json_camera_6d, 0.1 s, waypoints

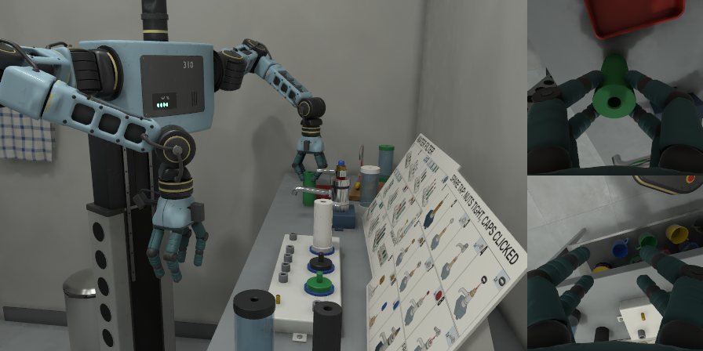R -154 163 841, -1 97 24, 41 -22 89, 50, tips 18 -33 131, 19 33 131, -19 33 131, -19 -33 131. L 150 2 1496, 0 97 24, 91 10 -39, 20, tips 19 17 131, 19 -19 131, -19 -18 131, -19 17 131. Base. Camera 464, 0 -97 -24
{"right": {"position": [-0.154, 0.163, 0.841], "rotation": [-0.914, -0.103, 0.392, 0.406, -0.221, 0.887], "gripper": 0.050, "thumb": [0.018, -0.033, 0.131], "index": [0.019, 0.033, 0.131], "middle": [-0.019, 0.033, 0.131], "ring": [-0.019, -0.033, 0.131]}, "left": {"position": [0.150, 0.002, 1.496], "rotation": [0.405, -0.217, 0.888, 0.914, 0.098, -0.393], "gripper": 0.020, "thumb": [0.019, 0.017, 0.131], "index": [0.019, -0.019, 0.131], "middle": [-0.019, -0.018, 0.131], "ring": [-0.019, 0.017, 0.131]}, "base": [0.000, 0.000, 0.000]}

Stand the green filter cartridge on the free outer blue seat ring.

{"right": {"position": [-0.154, 0.163, 0.841], "rotation": [-0.914, -0.103, 0.393, 0.406, -0.221, 0.887], "gripper": 0.051, "thumb": [0.018, -0.033, 0.131], "index": [0.019, 0.034, 0.131], "middle": [-0.019, 0.033, 0.131], "ring": [-0.019, -0.033, 0.131]}, "left": {"position": [0.153, -0.015, 1.490], "rotation": [0.405, -0.219, 0.888, 0.914, 0.107, -0.391], "gripper": 0.000, "thumb": [0.019, -0.011, 0.114], "index": [0.019, 0.021, 0.103], "middle": [-0.019, 0.023, 0.102], "ring": [-0.019, -0.022, 0.103]}, "base": [0.000, 0.000, -0.001]}
